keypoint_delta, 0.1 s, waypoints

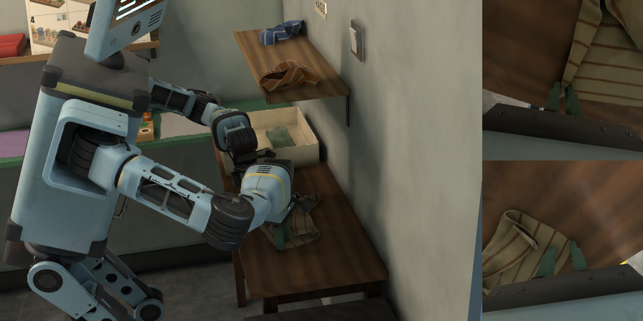R 36 980 1449, 1 100 0, -42 0 -91, 28. L -43 977 1647, 6 100 2, 30 0 -95, 12. Base. Camera 994, -3 45 89, 100 8 0

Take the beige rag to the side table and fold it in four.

R499503500498500494502500505 L501500500498500504501501495 B500500500
